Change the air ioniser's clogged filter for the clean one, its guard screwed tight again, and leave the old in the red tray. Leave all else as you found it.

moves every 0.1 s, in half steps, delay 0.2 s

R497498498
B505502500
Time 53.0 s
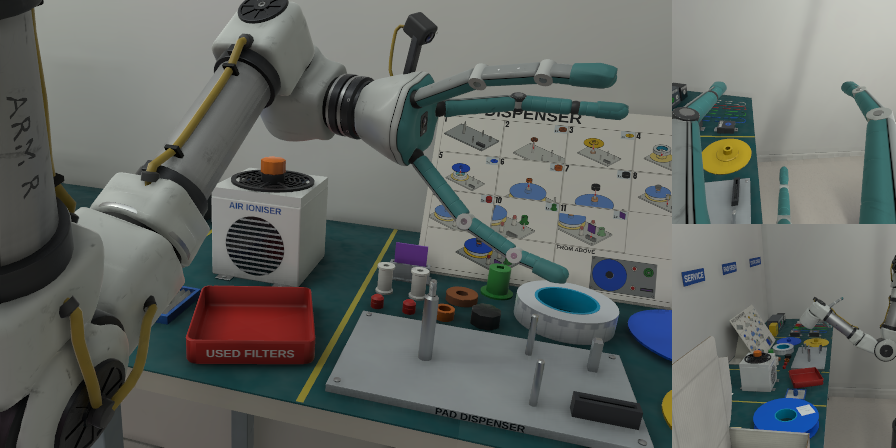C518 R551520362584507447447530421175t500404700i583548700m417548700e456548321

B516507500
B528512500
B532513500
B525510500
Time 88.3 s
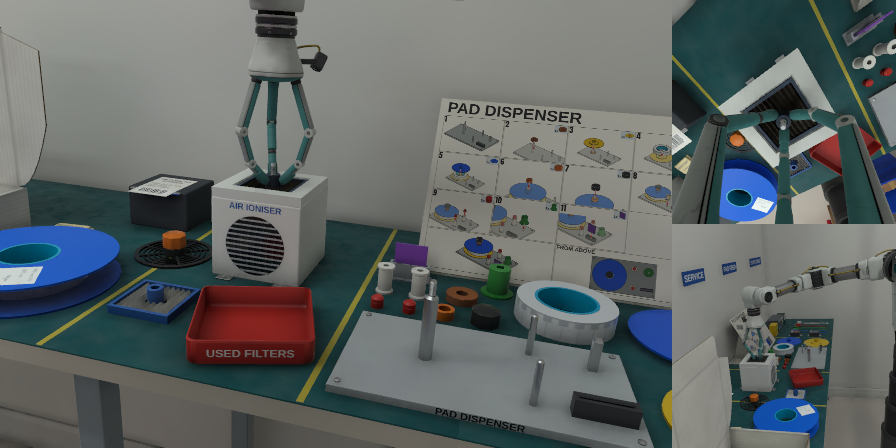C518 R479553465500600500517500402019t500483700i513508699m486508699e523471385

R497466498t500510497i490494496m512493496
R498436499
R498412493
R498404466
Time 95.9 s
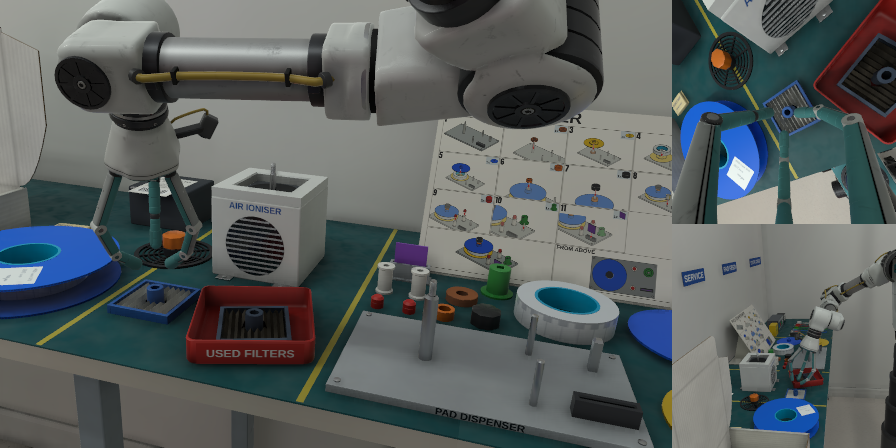C518 R445571423492593537517538409034t500477699i520512699m480512699e534500361

R490532523457500491500
R490532520457500491500
R491534516457500491500t500502500i498499500m502498500
R493538510468500493500t500505500i496497500m504497500
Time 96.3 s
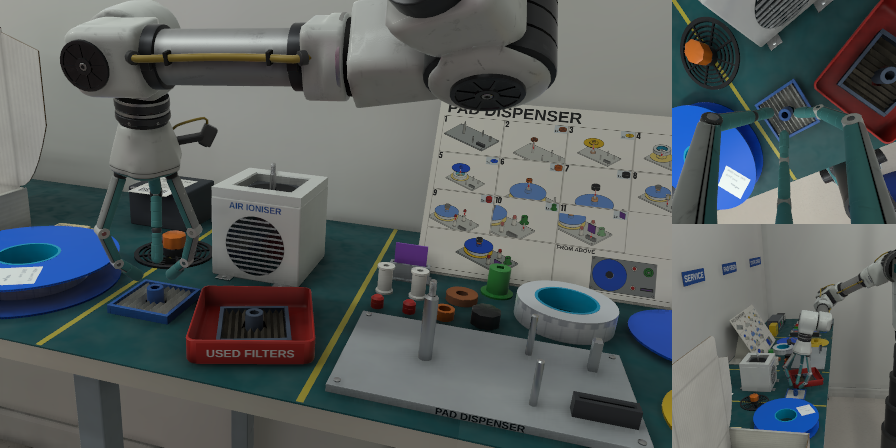C518 R444576425496598519518519403034t500477699i520512699m480512699e529498369

R495538506478500496500
R497530500t500505500i496498500m504498500
R498516499t500504500i496498500m504498500
Rt500504500i496498500m504498500
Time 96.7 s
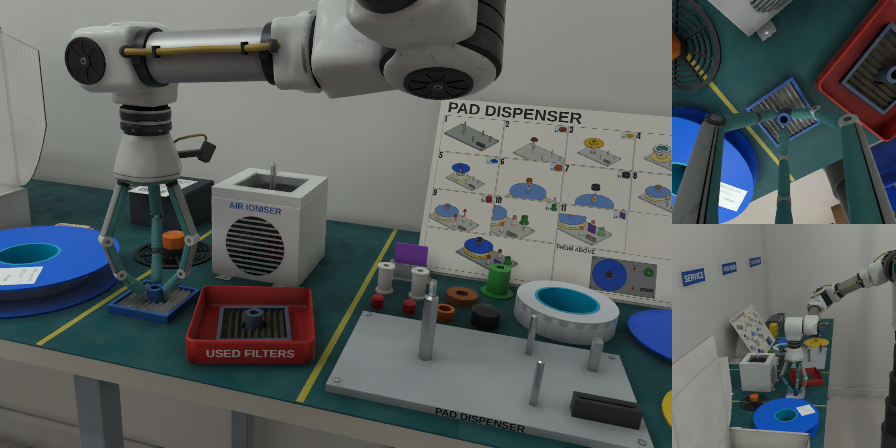C518 R444583426500600501518501402024t500482699i516509699m484509699e521497376

Rt500505500i496498500m504498500
Rt500502499i498498499m503498499
Rt500506498i492495497m508495497
R498494499t500510496i486491494m514491494
R500466503t500512496i485491494m515491494
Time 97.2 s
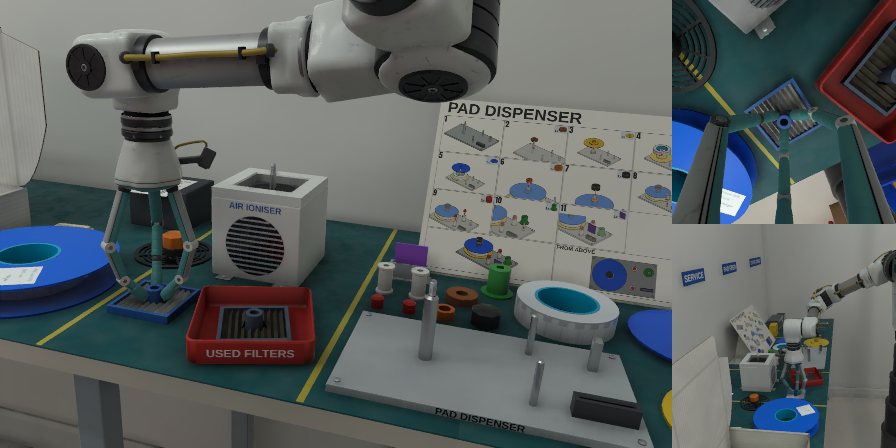C518 R444584426500600500518500402018t500485699i513508699m487508700e520498377

R504432508
R508394513
R512370517
R517354520
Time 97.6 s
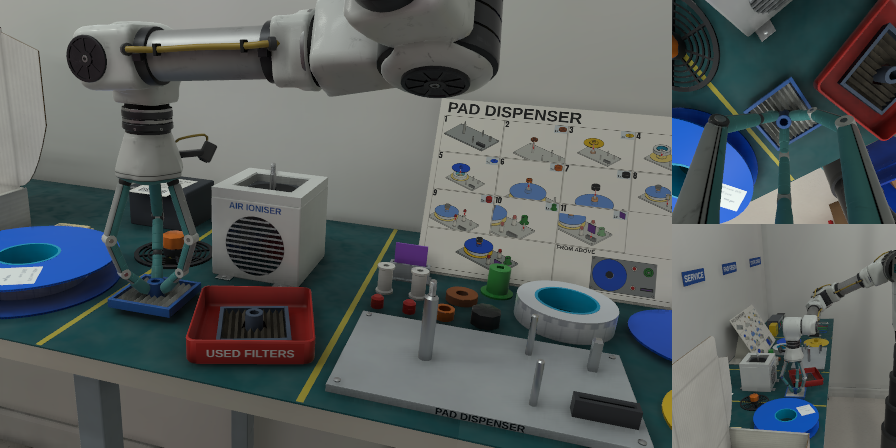C518 R444580426500600500518500402016t500486699i512508699m488508699e520496377

R522350524
R531356535
R541364548
R557386567e514426511
